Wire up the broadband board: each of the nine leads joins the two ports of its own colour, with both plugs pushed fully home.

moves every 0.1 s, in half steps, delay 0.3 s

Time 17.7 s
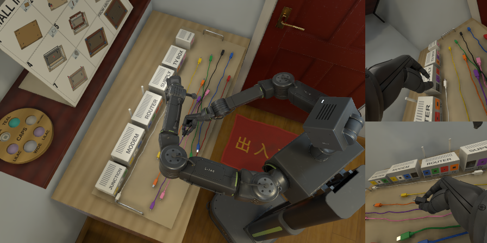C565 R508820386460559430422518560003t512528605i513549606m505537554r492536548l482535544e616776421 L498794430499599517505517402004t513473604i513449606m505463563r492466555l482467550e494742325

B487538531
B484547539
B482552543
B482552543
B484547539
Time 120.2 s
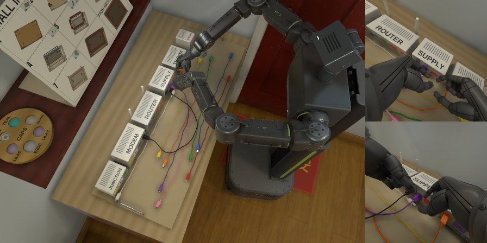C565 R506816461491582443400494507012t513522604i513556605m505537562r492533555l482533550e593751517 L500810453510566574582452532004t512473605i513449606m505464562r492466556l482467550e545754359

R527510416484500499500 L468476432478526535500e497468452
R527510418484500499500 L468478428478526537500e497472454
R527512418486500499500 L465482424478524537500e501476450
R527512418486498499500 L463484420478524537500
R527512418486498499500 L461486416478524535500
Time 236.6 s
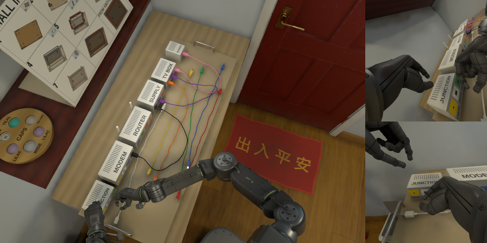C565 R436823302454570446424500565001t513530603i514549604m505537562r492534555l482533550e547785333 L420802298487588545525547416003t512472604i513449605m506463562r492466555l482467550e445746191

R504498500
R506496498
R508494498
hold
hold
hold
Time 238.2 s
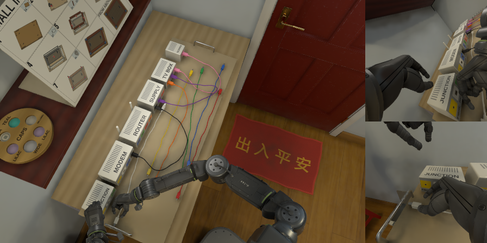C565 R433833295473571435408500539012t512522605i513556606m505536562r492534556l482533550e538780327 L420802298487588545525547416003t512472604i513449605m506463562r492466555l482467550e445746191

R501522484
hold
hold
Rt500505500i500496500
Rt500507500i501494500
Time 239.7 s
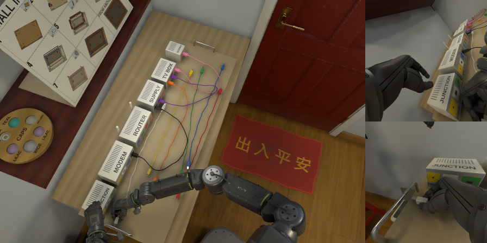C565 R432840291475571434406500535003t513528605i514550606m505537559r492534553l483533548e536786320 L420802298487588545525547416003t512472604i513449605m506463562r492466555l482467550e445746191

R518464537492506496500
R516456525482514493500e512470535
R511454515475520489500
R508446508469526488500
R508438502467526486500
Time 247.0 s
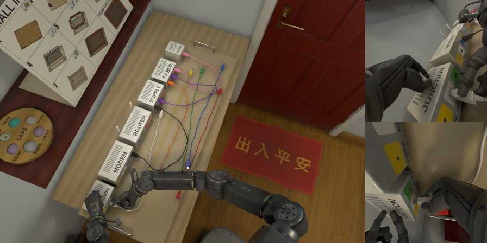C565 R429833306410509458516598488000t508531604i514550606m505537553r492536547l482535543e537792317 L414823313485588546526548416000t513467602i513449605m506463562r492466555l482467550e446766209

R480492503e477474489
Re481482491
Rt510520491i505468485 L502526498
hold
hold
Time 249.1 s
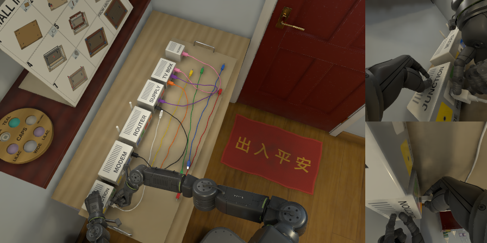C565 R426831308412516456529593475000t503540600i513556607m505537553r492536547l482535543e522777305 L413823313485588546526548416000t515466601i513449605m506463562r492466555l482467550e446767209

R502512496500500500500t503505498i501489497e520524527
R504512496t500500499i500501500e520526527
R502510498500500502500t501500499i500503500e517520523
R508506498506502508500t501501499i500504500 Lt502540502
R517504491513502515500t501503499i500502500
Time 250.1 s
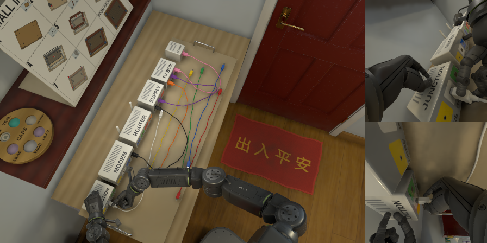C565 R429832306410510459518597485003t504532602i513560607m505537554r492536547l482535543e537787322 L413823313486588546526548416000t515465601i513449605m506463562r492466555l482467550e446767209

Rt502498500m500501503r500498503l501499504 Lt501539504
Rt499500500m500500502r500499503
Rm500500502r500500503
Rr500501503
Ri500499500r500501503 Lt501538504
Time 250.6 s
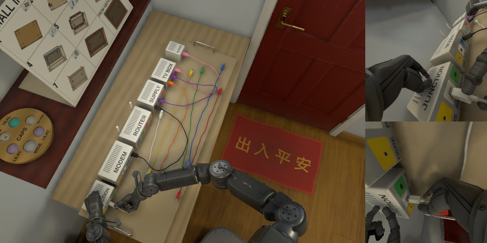C565 R432832303409506459512599489008t513525604i513555606m505536561r492533554l482532549e542788326 L413823313486588546526548416000t514466601i513449605m506463562r492466555l482467550e446767209

R498502502
hold
hold
Rr500500499 Lt501537504
R500502500
hold
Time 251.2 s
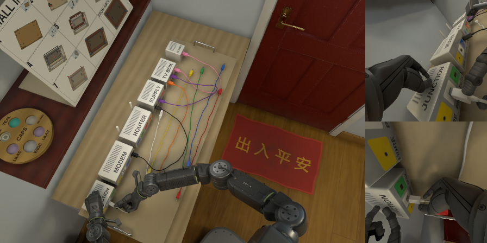C565 R432833304409506459512599489008t512525605i513554606m505536562r492534556l482532550e542788326 L413823313486588546526548416000t514465601i513449605m506463562r492466555l482467550e446767209

hold
Lt501537505
Lt501536505
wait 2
R498502500t500502500i500496500 Lt501537504
R498504498t500505500i501493500 L502526502t501538504
Rt500505500i501493500 L502528502
Rt500505500i501493500 L504530502
Rt500505500i501493499 Lt500539503
Rt500505500i500498499 Lt500540503
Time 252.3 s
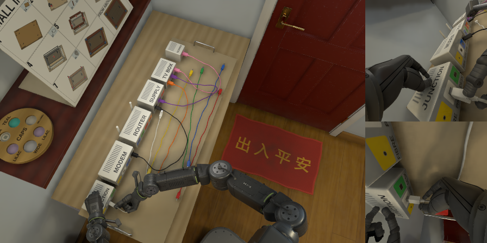C565 R432833303409506459512599489001t513528605i513549606m505536562r492534556l482532550e541788325 L413823312486588546526548416000t514465601i513449605m506463562r492466555l482467550e446767209

Rt500503499i501493498
Rt501510496i502486495m500500498r500500498l500501499 L502528502
R500500504t502516493i504479492m500500497l500500498
R500498508t502519492i504478490r500500497l501500498
R499496510t502518493i504479491m500500497l501500498
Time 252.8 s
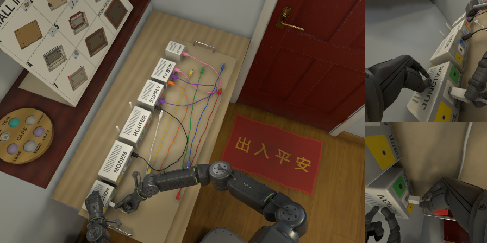C565 R432833303409506459512599489000t512531605i513546606m505536562r492534556l482533549e541788325 L414823313486588546526548416000t514464600i513449605m506463562r492466555l482467550e446767209

R495494510t502515494i503482492m500500497r500500498l501501498
R491492511t503517493i504481491r500500498l500500498 Lt501540504
R488492509t503518493i504480491m500500497r500500498l500500498
R486494509r500500498l500500498 L502530500t501539504
R484496509m500500497r500500498 L502532500
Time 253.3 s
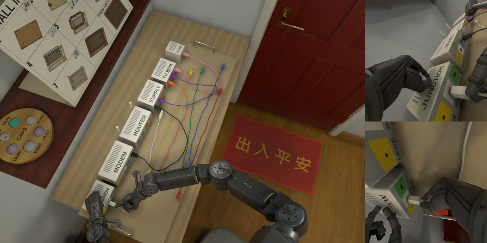C565 R432832304409507458512599489000t511532604i514544606m505536557r492534552l483533546e541788326 L414823313486588546526548416000t514464600i513449605m506463562r492466555l482467550e446767209

R483496509 Lt502539505
R481496511m500501498r500501498l500501499 L502534502
R479498511
R477498513 Lt504539505
L498534502
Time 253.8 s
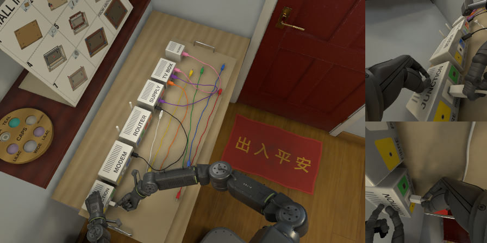C565 R432831304410507458513599489000t510535603i513546606m505537554r492534549l482533544e540788325 L414824312485588546526548416000t513463599i513449605m506463562r492466555l482467550e447768209

Rr500501499l500501499 Lt505540505
R484500509 L498530504t506541506
R490502507 L498528504
R492502506 L500528504t506541506
hold
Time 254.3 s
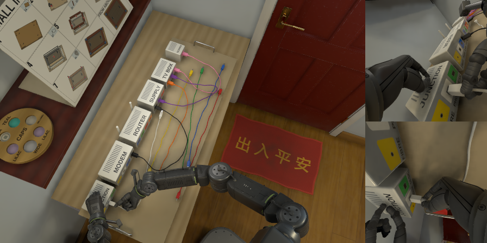C565 R431831304410507458513598489000t509535603i513546606m505537553r492535548l482535543e539788324 L414824312485588546526548416000t513462599i513449605m506463562r492466555l482467550e447768209

hold
R490500507
hold
Lt504541505
hold
Lt503540505
Lt503540506
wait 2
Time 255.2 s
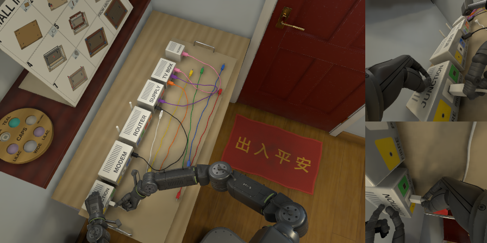C565 R431832304409507458513599489000t510535603i514545606m505537553r492535548l482535543e540788325 L414824312486588546526548416000t514463599i513449605m506463562r492466555l482467550e446768209

hold
hold
hold
L502530504t504540505
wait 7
Lt503540505
hold
hold
Lt503539506
hold
hold
Lt504539506
hold
hold
R486500509 L502534504
R484502509 L502536504
R481502509 L502540504t503540505
R479500511
R475500512500502502500 L500540506t503542505
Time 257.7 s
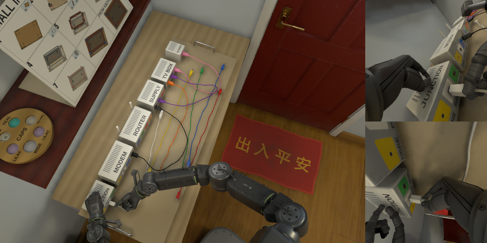C565 R431832304410507458513599489000t510535603i514545606m505537553r492535548l482535543e540788324 L414824312485588546526548416000t514462599i513449605m506463562r492466555l482467550e446768209

R473500514 Lt503543506
hold
R481500511 Lt504544506
R490500509 L500534506
R496502506 L500532506
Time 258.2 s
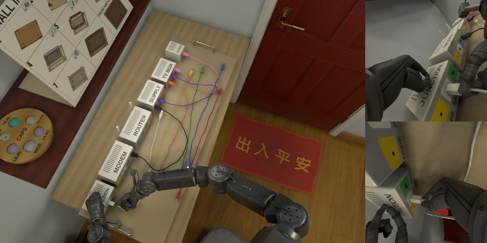C565 R430832304410507458513599489000t510535603i514545606m505537553r492535548l482535543e538788322 L414824312485587546526548417000t514460598i513449605m506463562r492466555l482467550e447769209

R496504506
Lt504545506
R496502506
hold
hold
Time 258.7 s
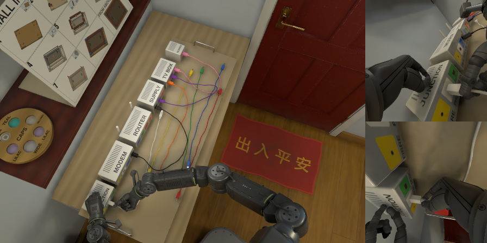C565 R430832304409506458512599489000t510535603i514545606m505537553r492535548l482535543e539788323 L414824312486588546526548417000t515461598i513449605m506463562r492466555l482467550e446768208

hold
hold
hold
hold
hold
Lt502544506
hold
hold
hold
Lt501544506
hold
hold
hold
hold
Lt500544506
hold
hold
hold
hold
hold
Lt500544506
hold
hold
hold
Lt499544506
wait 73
R498502504t504514494i504480491r499501499 L502522506
R500502502t503506497i502489495m500500502r500500501l500500501 L502512504
Rt503494500i500504499m500500505r500499506l501498505 L502498502
R502498504t502488501i499513500r500499505l500498504 L506486500
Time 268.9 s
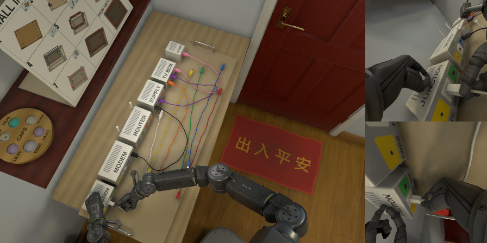C565 R430832304409506459512599489000t510535603i514544606m505537553r492535548l482535543e539788323 L414824312486588546526548416000t514461598i513449605m506463562r492466555l482467550e446768208

R517488515t503488501i499515500m500500504l500498506 L510472495t499540503
R531478524502500502500t503489501i499514500r500500502 L513460489
R535474524510492505500t501495500i499505500m500500502r500500502 L521450485t499527500
R529474518519486509500t500499500i499500500m500500502 L531444482500498500500t499514499
R519474511525478515500t500501500r500500501e513484523 L537440482t500486501
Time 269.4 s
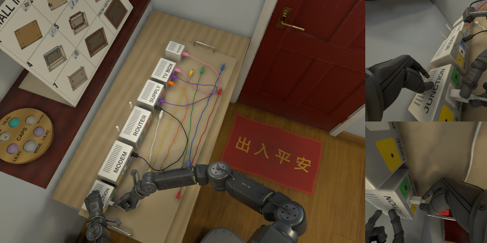C565 R431832306409506459512599489011t512523604i513556605m505537559r492535552l482533548e542788327 L414820313486588545526547416013t513482605i513449605m506463562r492466555l482467550e445762207

R512474507531474516500i500498500m500500502e505484516 L537442480t500474501
R510474503533472518500r500499501e505484514 L533446478500498500500t500474500
R508474504535472518500 L531452478
R508472506537472520500m500500501 L529462476t500492499
R508474506537472520500 L529470476e501474480
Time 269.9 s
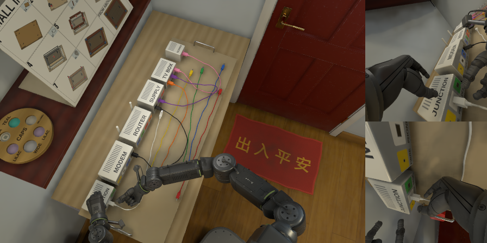C565 R436827308414506449504600505014t513521604i512558605m506537561r492535554l482532550e546785333 L420809309485588545527547416015t512484606i513449605m506463562r492466555l482467550e444753200

R510474507535472520500 L527480478e501484482
R513476511535470518500 L525490481500498500500e501492486
R515478515535470518500 L517496487
R515478519535472518500
R515480521535472520500
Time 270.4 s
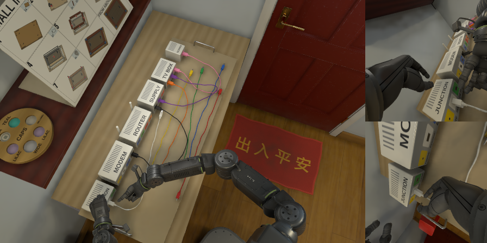C565 R437822309425511435487595530013t513521604i512558605m506537562r492534555l482532550e548781335 L425802304485588545528547416004t513472605i513449605m506463562r492466555l482467550e445749194

R517482525535472520500
R520484529537472520500
R524486533537472520500
R526488537537470520500
R526490541535470518500
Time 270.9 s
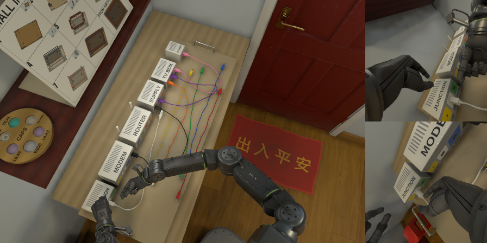C565 R440818313438520424467581548013t513521604i512558605m506537562r492534555l482532550e551780339 L426802303485588545529547417004t513472605i513449605m506463562r492466555l482467550e445748194

R529492544535472518500
R531496546535472518500
R533498550535472520500
R535498552535470520500
R537500558535472520500
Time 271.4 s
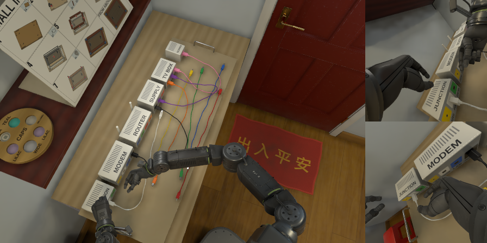C565 R446817322451533420446561558013t513521604i512558605m506537562r492534555l482532550e556780342 L426802303485588545529547417004t513472605i513449605m506463562r492466555l482467550e445748194

R540502560537472520500
R544504566537472518500e527504510
R546506567537470518500e525504509
R546506571535470518500e524506505
R549510575535470520500e520510503
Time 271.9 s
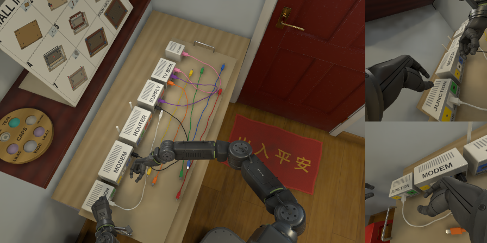C565 R453817333462548421427537558013t513521604i512558605m506537562r492534555l482532550e563782344 L426802303485588545529547417004t513472605i513449605m506463562r492466555l482467550e445748194

R553512579535472520500
R553514579535472520500
R552514575533476516500
R548514567527480512500
R542512560517486509500
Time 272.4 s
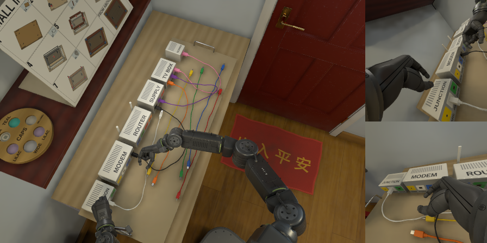C565 R463820349470563428413513547013t513521604i512558605m506537562r492534555l482532550e568783346 L426802303485588545529547417004t513472605i513449605m506463562r492466555l482467550e445748194

R535510550
R522508533
R513502515502500500500
hold
hold
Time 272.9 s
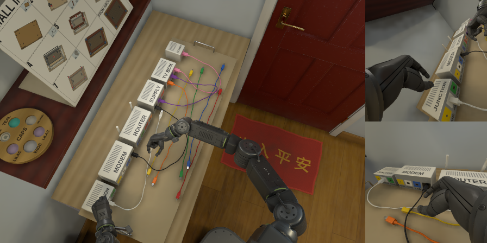C565 R472823363473570434408500538013t513521604i512558605m506537562r492534555l482532550e569784345 L426802303485588545529547417004t513472605i513449605m506463562r492466555l482467550e445748194

hold
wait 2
L504500500
R502496496 L504500502
hold
hold
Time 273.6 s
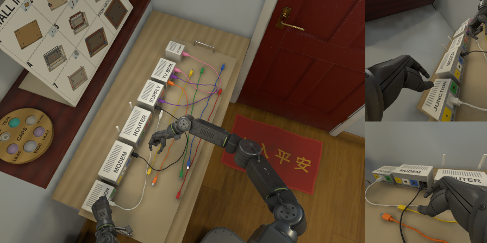C565 R472823364473571435408500538013t513521604i512558605m506537562r492534555l482532550e569784346 L426802303485588545529547417004t513472605i513449605m506463562r492466555l482467550e445748194

L502498500
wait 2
B499502500
B496512497
B493526493
R499496490 B490534490
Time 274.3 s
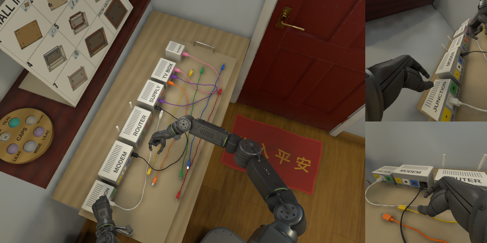C565 R472823364473571435408500538013t513521604i512558605m506537562r492534555l482532550e569784345 L427802304485588545529547417004t513472605i513449605m506463562r492466555l482467550e445749194

B490531491
B494519495
hold
hold
hold
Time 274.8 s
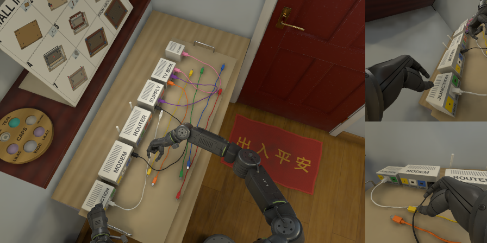C565 R470822352472571436409500541013t513521604i512558605m506537562r492534555l482532550e566784332 L422802293486588546527548416004t513472605i513449605m506463562r492466555l482467550e438749184

L502498496500500500500
hold
hold
hold
hold
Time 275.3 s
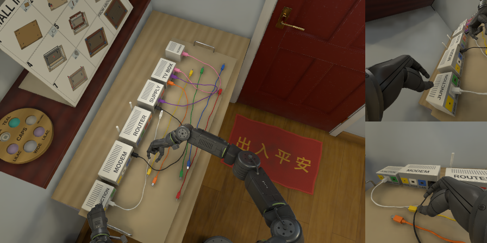C565 R470823354471571435409500541013t513521604i512558605m506537562r492534555l482532550e567784332 L423802295486588545526547416004t513472605i513449605m506463562r492466555l482467550e438748184

hold
hold
hold
hold
R502502496
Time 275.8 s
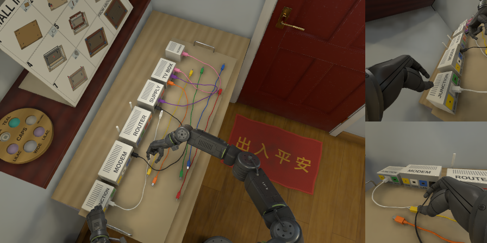C565 R470823353471571436409500541013t513521604i512558605m506537562r492534555l482532550e566784332 L423802294486588545526547416004t513472605i513449605m506463562r492466555l482467550e438748184

R495522486500496500500i500499500
R488546475500492500500t500505499i501494499m500500499r500500499l500500499
R482566465500490500500t499502500i500498500m499500500r500500501l501500500
R480574463500490500500i500498500r500500501
R484566465t500505499i500495499m500500499r500500499l500501499
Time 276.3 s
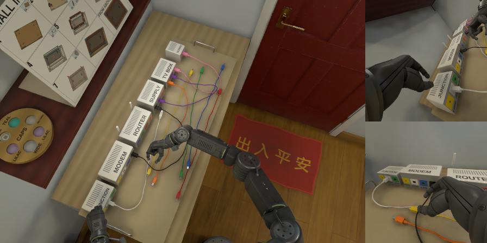C565 R470825352472571435408500540013t513521604i512557605m506537562r492534555l482532550e565785331 L423802294486588545526547416004t513472605i513449605m506463562r492466555l482467550e438748184

R490552473500496500500t501500500i500499500m500500501r499500500l500501500
R497530482t501504499i501496499m501500500r500500499
R499514490t500499501i500503501m500500501r500500501l500500501
Rt499499501
R502502496t499499501i499500501
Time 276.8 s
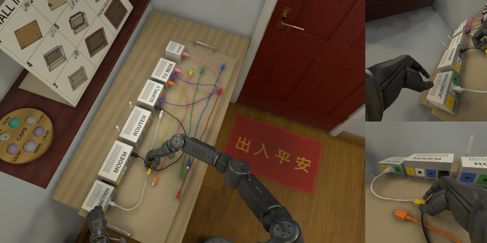C565 R466838346476571433406500534006t513525604i513552605m505537562r491534555l482533549e557790326 L423802294486588545526547416004t513472605i513449605m506463562r492466555l482467550e438748184

Rt499504500i500496500
Rt500505500i501494500
Rt500505500i501495500
Rt501505498i501494498r500500499
Rt501511497i502488496m500500497r500500498l500500498
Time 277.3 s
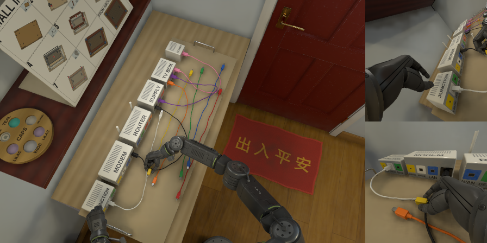C565 R466839345476571434406500534005t513526605i513552606m505537563r492534556l482533550e557790325 L423802294486588545526547416004t513472605i513449605m506463562r492466555l482467550e438748184

Rt501514495i502485494r500500497l501500498
Ri502486495
R502496494m500500497r500500498l501500498
R497490480r500500498
R488482461m500500497r500500498l500500498
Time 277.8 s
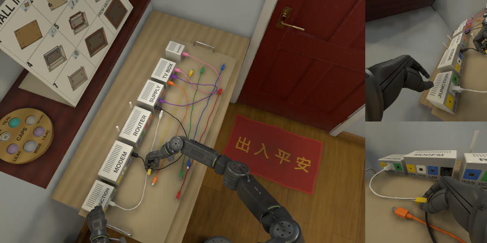C565 R466839345476571434406500534002t513528604i514550606m505537560r492534553l482533548e557790325 L423802294486588545526547416004t513472605i513449605m506463562r492466555l482467550e438748184

R480464437
R475450423498502500500m500500497r500500498l500500498e529494516
R480446431492510498500
R487452449486520495500
R494454466477528491500m500500498r500501498l500501498
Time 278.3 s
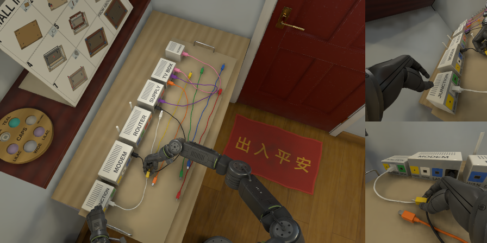C565 R463836339476571434406500535002t512529604i514550606m505537557r492533551l482533546e561791327 L423802294486588545526547416004t513472605i513449605m506463562r492466555l482467550e438748184

R497452476473534492500
R499452482473536492500
R501456488477532491500
R502468494484522493500m500501499r500501499l500501499
R502482496
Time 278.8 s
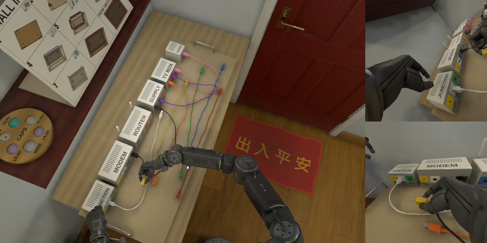C565 R460826330467564430414510549002t512529604i514550606m505537553r492534548l482534543e568787331 L423802294486588545526547416004t513472605i513449605m506463562r492466555l482467550e438748184

hold
hold
hold
hold
R493498482494510496500t503520493i503479492m500499501r499501500l500500501 L494502502
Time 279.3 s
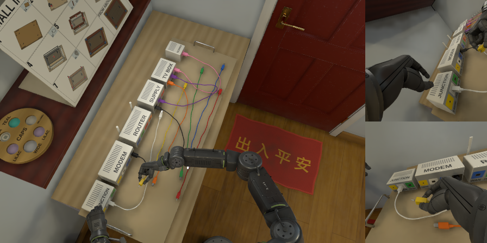C565 R460821329461559429421518558003t512529604i514550606m505538552r492535547l482535542e570784333 L423802294486588545526547416004t513472605i513449605m506463562r492466555l482467550e438748184

R482496465488520493500t503526489i504473487 L484506509
R473496449481528489500t503527488i505473486e478484501 L473512514
R469496442479534487500e472482500 L467516516
R468498440477536485500m500501499 L463524518
R468498440477538485500 L461530520
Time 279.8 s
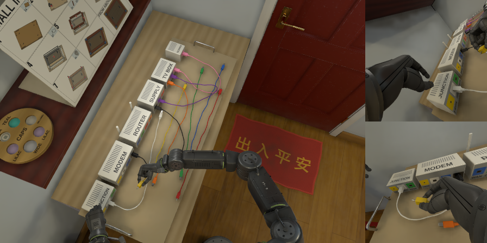C565 R457821325457556430427524564001t512529604i513549606m505537553r491536547l481535543e568783333 L421803295486588545526547416004t513472605i513449605m506463562r492466555l482467550e438749186

R469498444475538483500 L463542520
R469500446475538483500t506528487l500500499 L467550518
R471500450475538485500 L473554514
R471502452475540485500 L479554509
R471502456477540485500 L488550507
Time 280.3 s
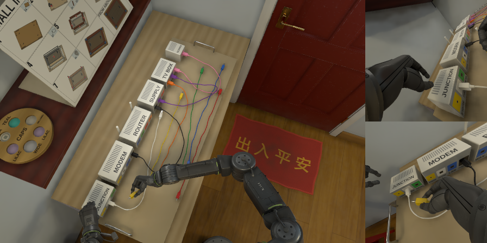C565 R450821313445551434449543575002t510529604i514549606m505538552r491536547l481535543e562783331 L412811300486588545526547416004t513472605i513449605m506463562r492466555l482467550e438754192

R473504457477540485500e452512471 L494546504
R474504459477538485500 L498540500
R476506461475538485500 L500532500
R476508465475538483500 L500524500
R476510469475538483500 L500524502
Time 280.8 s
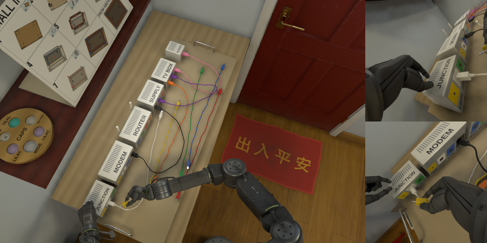C565 R443822304433547443476560577002t511529604i514549606m505538552r491536547l481535542e553787325 L409821301486588545526547416003t513472605i513449605m506463562r492466555l482467550e439764196

R476512473475538483500 Lt499507501
R477512475475538485500 Lt499511502
R479514477477538485500 Lt499515504
R479514479477538483500 L502510502t499518505
R481514483477538483500 Lt498519505
